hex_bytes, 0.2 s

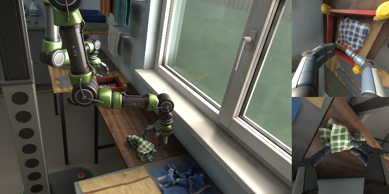R 103 736 894, -40 90 19, -81 -44 38, 49, tips 0 -34 145, 12 32 146, -12 33 146. L -237 678 1524, 52 81 27, -71 59 -39, 26, tips 0 22 146, 12 -21 146, -12 -21 147. Base. Camera 822, 5 48 88, 99 -10 0

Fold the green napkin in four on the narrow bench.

8047568B371E79D89E9AC800800800800800800800800800800800800800800800CBF800800800800800800800800800800800800
